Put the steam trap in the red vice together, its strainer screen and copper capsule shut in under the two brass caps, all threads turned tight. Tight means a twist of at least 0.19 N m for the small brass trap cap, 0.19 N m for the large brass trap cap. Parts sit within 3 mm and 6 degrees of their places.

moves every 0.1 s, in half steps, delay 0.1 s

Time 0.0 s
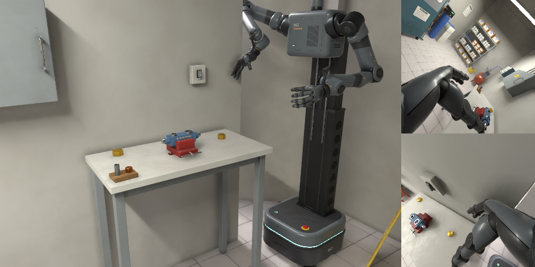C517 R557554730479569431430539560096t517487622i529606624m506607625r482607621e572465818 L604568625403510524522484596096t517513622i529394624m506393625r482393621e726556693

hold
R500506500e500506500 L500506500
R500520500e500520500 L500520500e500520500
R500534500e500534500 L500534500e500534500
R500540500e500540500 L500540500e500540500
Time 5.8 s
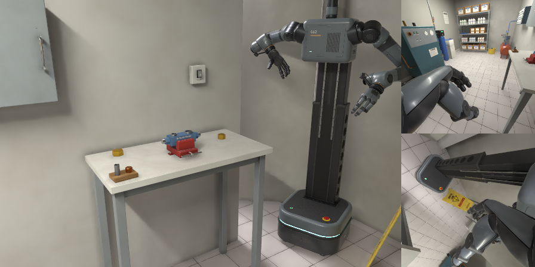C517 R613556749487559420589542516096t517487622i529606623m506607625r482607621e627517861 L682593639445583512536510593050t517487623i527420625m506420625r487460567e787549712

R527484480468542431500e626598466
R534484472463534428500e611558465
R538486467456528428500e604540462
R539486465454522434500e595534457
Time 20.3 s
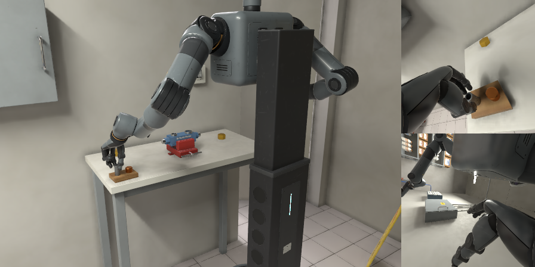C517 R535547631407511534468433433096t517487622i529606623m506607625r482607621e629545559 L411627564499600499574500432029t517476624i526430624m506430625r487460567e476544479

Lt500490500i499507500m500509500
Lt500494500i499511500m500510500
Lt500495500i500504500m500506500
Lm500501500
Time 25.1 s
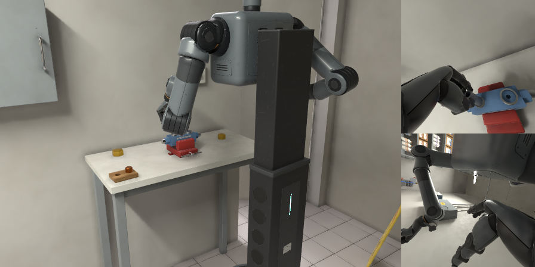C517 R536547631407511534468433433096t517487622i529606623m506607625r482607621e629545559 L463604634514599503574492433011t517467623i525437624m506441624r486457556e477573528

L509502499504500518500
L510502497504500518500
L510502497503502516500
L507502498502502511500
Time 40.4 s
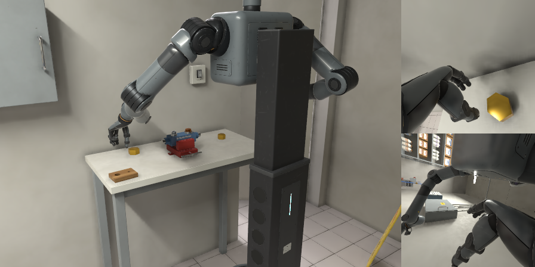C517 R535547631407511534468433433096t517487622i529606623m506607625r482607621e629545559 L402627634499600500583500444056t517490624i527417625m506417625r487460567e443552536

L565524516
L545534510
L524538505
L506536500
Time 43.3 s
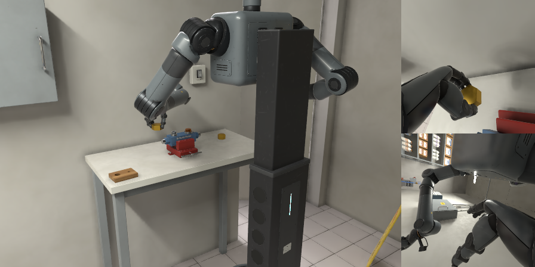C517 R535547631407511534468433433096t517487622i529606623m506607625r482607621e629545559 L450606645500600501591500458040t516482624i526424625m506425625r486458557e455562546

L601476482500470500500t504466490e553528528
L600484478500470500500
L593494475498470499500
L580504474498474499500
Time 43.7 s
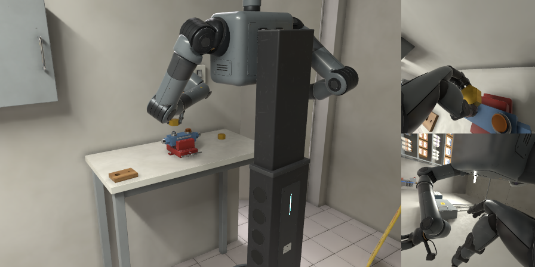C517 R535547631407511534468433433096t517487622i529606623m506607625r482607621e629545559 L468602642500600501597500476040t516482624i526424625m506425625r486458556e464567550

L558518481500482500500t504467490i498519496m500516495
L534524489500488500500
L515516495
L505506498
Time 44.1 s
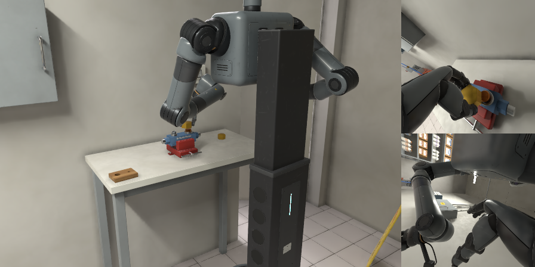C517 R536547631407511534468433433096t517487622i529606623m506607625r482607621e629545559 L481605638500600501600500491041t516482624i526424625m506425625r486458556e474571552

hold
hold
L501500513
L503504527
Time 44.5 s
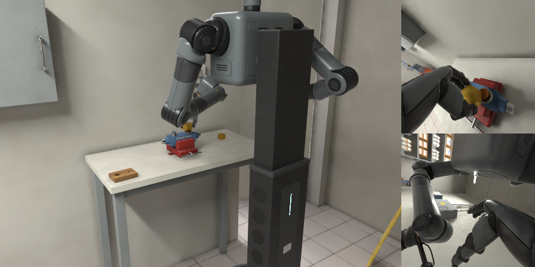C517 R535547631407511534468433433096t517487622i529606623m506607625r482607621e629545559 L482606638500600501600500492041t516482624i526424625m506425625r486458556e475571552

L503508531
L505510527
L503512516
L501516503e497498503
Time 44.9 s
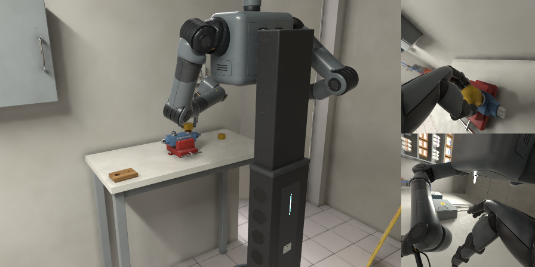C517 R535547631407511534468433433096t517487622i529606623m506607625r482607621e629545559 L483608644500600501600500492041t516482624i526424625m506425625r486458556e477570558

L501512498
L498508499
L496504499
L496504499
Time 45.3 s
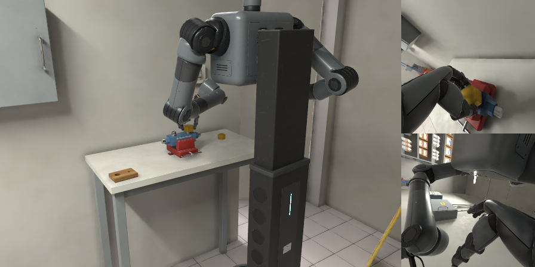C517 R535547631407511534468433433096t517487622i529606623m506607625r482607621e629545559 L483611644500600501600500492041t516482624i526424625m506425625r486458556e476570557

L496504499
L497504497
hold
L496504499
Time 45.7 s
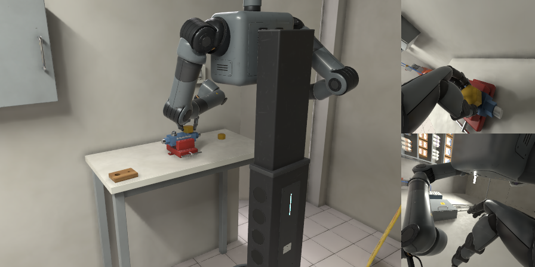C517 R536547631407511534468433433096t517487622i529606623m506607625r482607621e629545559 L483611644500600501600500492041t517482624i526424625m506426625r486458556e476570557

hold
hold
L498504499498526499500t503473493i499514497m500512496
L499504502498558499500t503477495i499512498m500510497
L497504501500586500500t502480496i499511498m500509498e417476454
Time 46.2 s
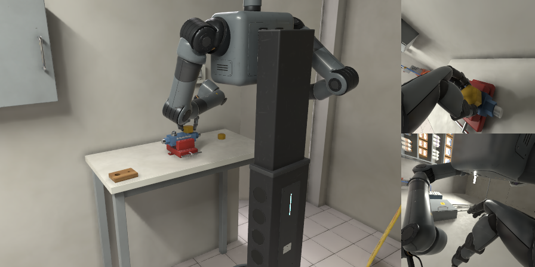C517 R536547631407511534468433433096t517487622i529606623m506607625r482607621e629545559 L483611644500600501599500484041t517482624i526424625m506426625r486458556e474570556

L497504501500604500500t502482497i499510499m500508498
L497504501500612500500t502483497m500507498e396446448
L499504502500612500500t502481496
L499504502501612498500t502479496i499511498m500508498e406420471
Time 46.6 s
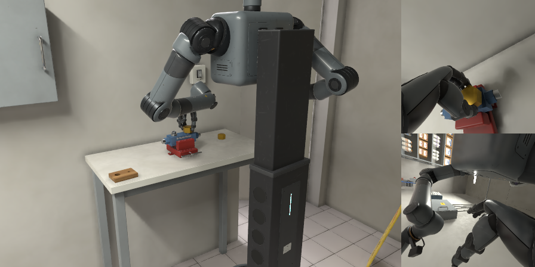C517 R536547631406511534468433433096t517487622i529606623m506607625r482607621e629545559 L482612644499600500554500416042t517483624i526425625m506426625r486458556e449558543

L500504500501614498500t502477496m500509498
L500504500501610498500t502475494i499512497m500510497
L502504501499606497500i499513497
L502502501499588497500e449388568
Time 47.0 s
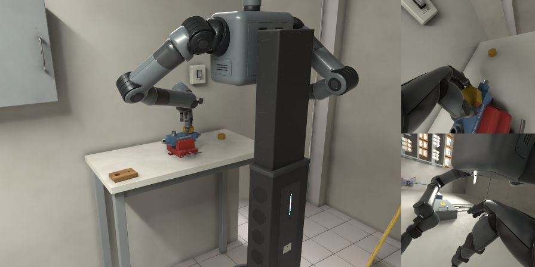C517 R535547631407511534468433433096t517487622i529606623m506607625r482607621e629545559 L482612644499600500473500404041t516483623i526425625m506426625r486458556e432537547

L502502501501566498500t503474494m500511497
L502502501501556498500
L499502502498554499500e499426572
L499502502498554499500e508466552
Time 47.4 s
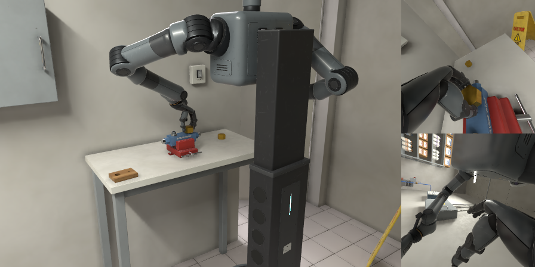C517 R535547631407511534468433433096t517487622i529606623m506607625r482607621e629545559 L482612645500600500433500426041t516483623i526425624m506426624r486458556e428521559

L499502502500558500500
L500502500500560500500e516534519
L500502500498564499500
L500502500498582499500
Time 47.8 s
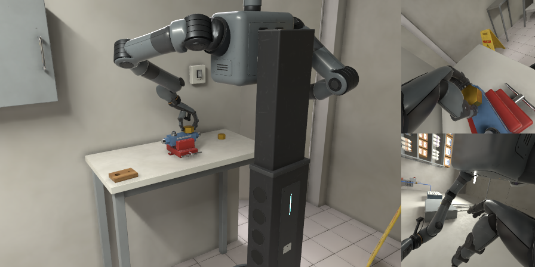C517 R536547631407511534468433433096t517487622i529606623m506607625r482607621e629545559 L482612645499600500408499460041t517483623i526425624m506426624r486458556e430520567

L502502501500600500500
L502502501501610498500
L502502501498612499500e568508587
L503502499500612500500
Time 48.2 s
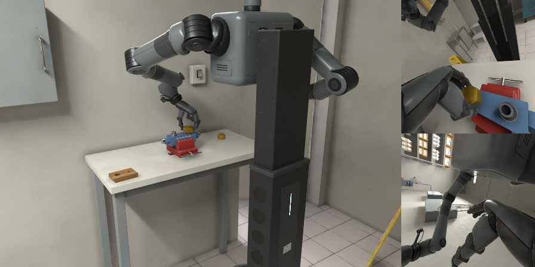C517 R536547631407511534468433433096t517487622i529606623m506607625r482607621e629545559 L482612645500600501408500540041t517482623i526424625m506426625r486458556e443526584

L503502499500612500500e570496571
L503500499499612502500e565484565
L503498499499614502500
L503496499500614500500t501475495e540480536
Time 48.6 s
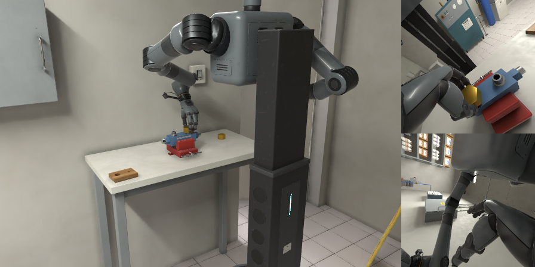C517 R535547631407511534468433433096t517487622i529606623m506607625r482607621e629545559 L482612645500600501459499591041t517482623i526424625m506426625r486458556e453524595

L503494499500610500500
L502492501500592500500
L502490501499572502500t500476495
L503490499501542503500t500478495m500511497
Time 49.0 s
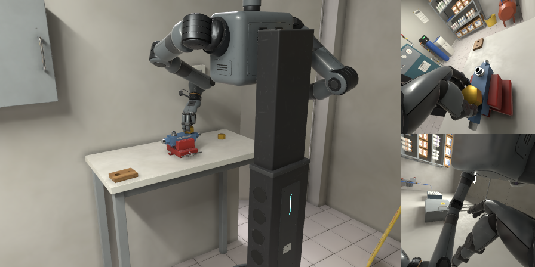C517 R535547631407511534468433433096t517487622i529606623m506607625r482607621e629545559 L482612645501600500536500593041t517482624i526424625m506425625r486458556e459520600

hold
L502490501500502500500t501479496i499513498m500510497
Li499512498e500488504
Lt501480496
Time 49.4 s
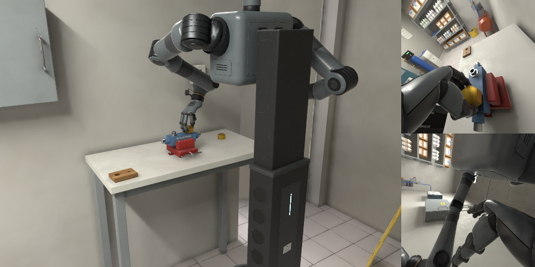C517 R535547631407511534468433433096t517487622i529606623m506607625r482607621e629545559 L482611645500600500553500585041t516482624i526424625m506425625r486458556e459519600

Lt501481496
L502492501t501486498i499509499m500508498
Lt500495499i500503499m500503499
Lt500501500i500499500m500499500
L502494501500502500500t500501500i500499500m500499500
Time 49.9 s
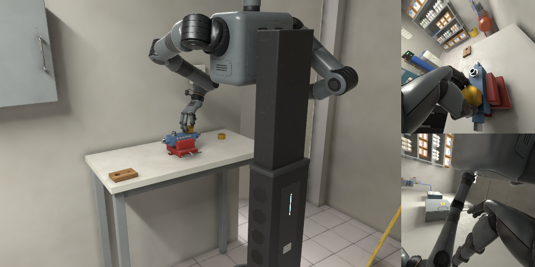C517 R535547631407511534468433433096t517487622i529606623m506607625r482607621e629545559 L482611645500600500553500585042t516482624i526423625m506424626r486458556e459518601

L500498500500498500500t500502500i500499500m500499500
L500502500500472500500t500503500i500499500m500499500
L498504499500440500500t500506500i500495500m500495499r500501502
L498504499498412499500t501505500r500501505
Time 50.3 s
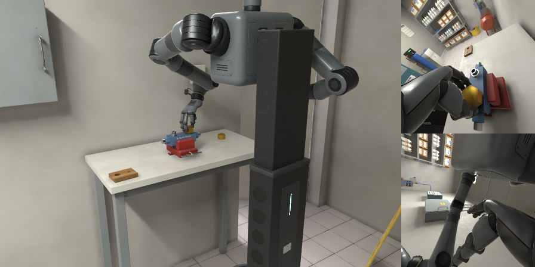C517 R536547631407511534468433433096t517487622i529606623m506607625r482607621e629545559 L483611645500600501540499592048t516485624i527420625m506421626r486458556e459520600

L498502499498396499500t501502500i500498500m500497499r500501505e485518484
L498502499498390499500i500502500m500500499r500501506
L498500499500388500500m500501500r500501505
L496500499500388500500r500501504e441504452
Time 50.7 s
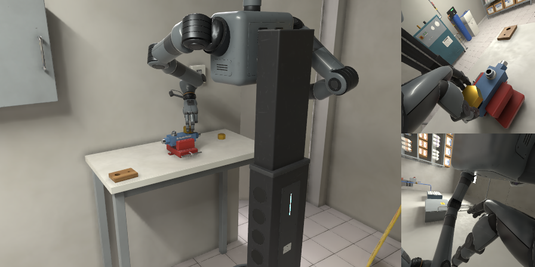C517 R536547631407511534468433433096t517487622i529606623m506607625r482607621e629545559 L482611645500600500473500596055t517488624i527417625m506418625r487459562e455523596

L496500499500388500500
L498500499501388498500r500500501
L498500499501388498500e432492419
L497500497500388500500r500500501
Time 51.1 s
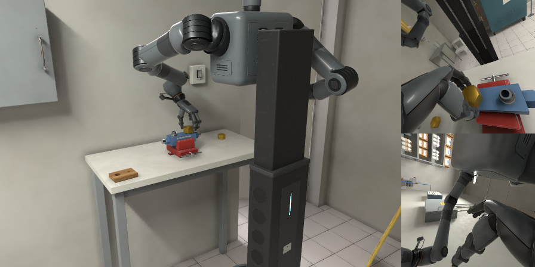C517 R535547631407511534468433433096t517487622i529606623m506607625r482607621e629545559 L482611645499600500409499542053t517488624i527419625m506418625r487460566e442524583

L499500497501392498500e447472425
L501498498503416499500
L501500498503440499500e478464473
L503502499502450501500
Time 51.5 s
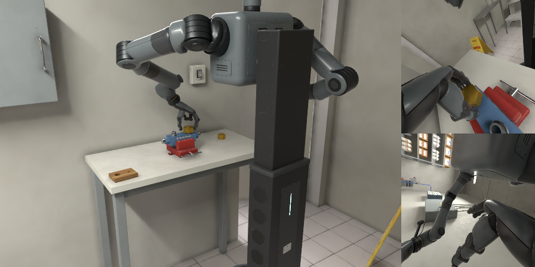C517 R535547631406511534468433433096t517487622i529606623m506607625r482607621e629545559 L481611645499600499406499466053t517488624i527419625m506418625r487460567e431518569

L501502498500450500500
L501500498501452498500
L503498497501454498500
L504500495501454498500
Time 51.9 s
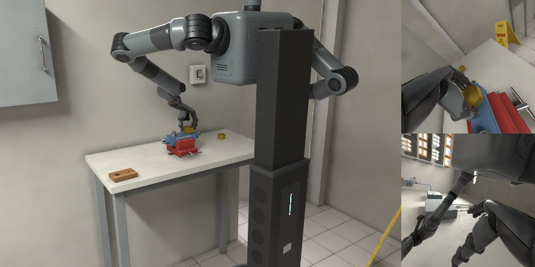C517 R536547631407511534468433433096t517487622i529606623m506607625r482607621e629545559 L482611645500600499428499430053t517488624i527419625m506418625r487460567e428515563

L500502496502452501500
L499502497502450501500
L501502498499432502500e526592437
L501502498499406502500
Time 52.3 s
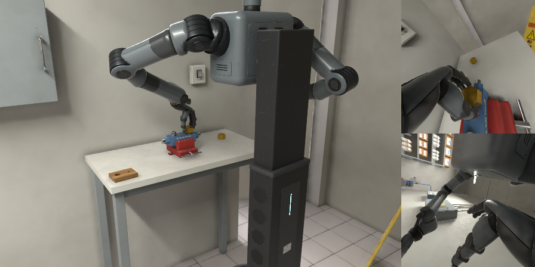C517 R535547631407511534468433433096t517487622i529606623m506607625r482607621e629545559 L482611644501600499454500411053t517488624i527419625m506418625r487460567e429528552

L498500499501390503500e565612458
L500500500501386503500
L500502500501386503500e584590516
L503502499499386502500
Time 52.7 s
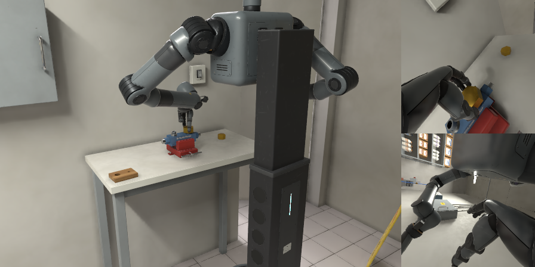C517 R535547631407511534468433433096t517487622i529606623m506607625r482607621e629545559 L482611644501600500529499404053t517488624i527419625m506418625r487460567e442551544

L503502499499386502500
L503502499497388503500e605552561
L505500498497400503500
L505500498497420503500
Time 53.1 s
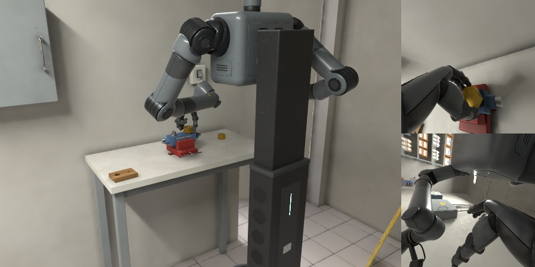C517 R535547631407511534468433433096t517487622i529606623m506607625r482607621e629545559 L482612645501600501592499460053t517489624i527419625m506418625r487460567e463566553

L503502497497450501500
hold
L499500497
hold
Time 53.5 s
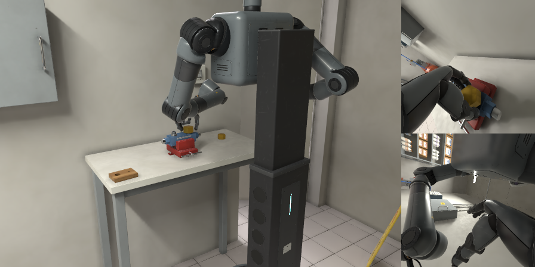C517 R536547631407511534468433433096t517487622i529606623m506607625r482607621e629545559 L483612645500600501600500499053t517488624i527419625m506418625r487460567e474569560

Lt500499500m500501500
Lt500494500i499506500m500505500
L501500503497502501500t500490500i499510500m500505500
L499500502t500495500i500505500m500505500
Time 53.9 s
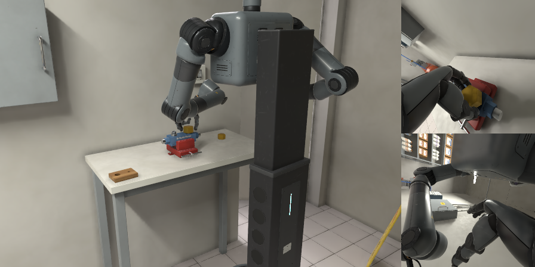C517 R535547631407511534468433433096t517487622i529606623m506607625r482607621e629545559 L483612644500600500600500499050t517487624i527420625m506420625r487460567e474569560

L500500500500504500500t500501500i500501500m500505500
L498500499500522500500t501491499i499507499m500504499r500500499e474494488
L498500499500546500500t502477495i499514497m500509497r500500497
L497500501501572498500t503464490i498520495m500515495
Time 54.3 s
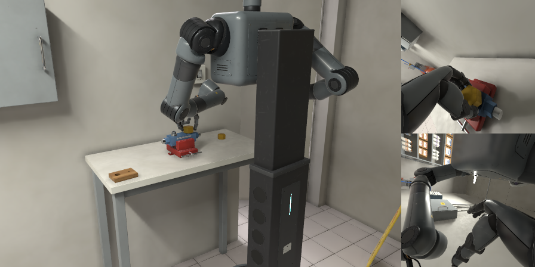C517 R536547631407511534468433433096t517487622i529606623m506607625r482607621e629545559 L482612644499600499600501491044t517485624i526424625m506425625r487460567e472568559

L497500501501596498500r500500497e406464450
L497498501503608499500t503468491i499517496m500512496r500500497
L497498501501610498500t503471492i499516496m500511496r500500497e401436450
L497500501500610500500t503474494i499515497m500510497r500500497
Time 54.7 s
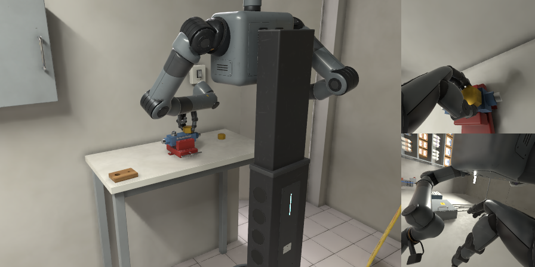C517 R536547631406511534468433433096t517487622i529606623m506607625r482607621e629545559 L482612644499600500564500423040t516483624i526425625m506426624r487460562e448557547

L497498501501610498500t503477495i499513498m500509498r500500497e417416477
L497498501501610498500t503479496m500507498
L500500500501610498500t502481496i499512498r500499498e432390532
L499498502501592498500m500507498r500499498
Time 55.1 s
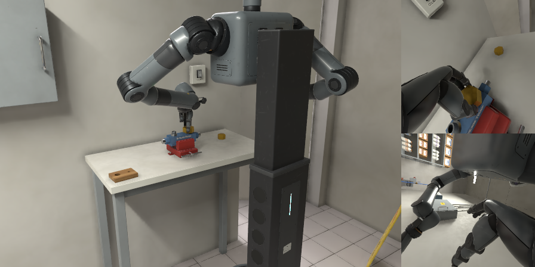C517 R535547631407511534468433433096t517487622i529606623m506607625r482607621e629545559 L482612644499600500485500401041t517483624i526424625m506425624r487460559e432537548

L499498502501568498500
L500498500501556498500t502480496m500508498r500499499
L502498501499552497500t502479496i499514497
L499498502498548499500t502478495m500509497r500498499
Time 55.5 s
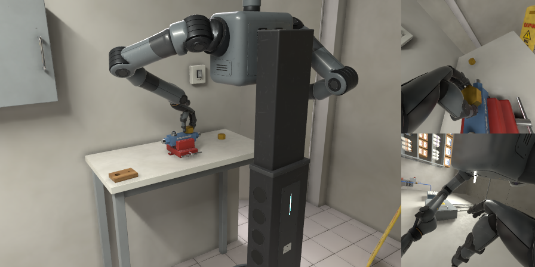C517 R535547631407511534468433433096t517487622i529606623m506607625r482607621e629545559 L482612644499600501441501419041t517483623i526424625m506425624r487459557e428522557

L497498501499542502500t502480496i499513497m500508498e515428570
L497498501499538502500t502484497i499511498m500506498e509486527
L500498500500538500500t501480496i499513497m500507498e503532497
L500498500498538499500t501477495i499515497m500509498e503550486
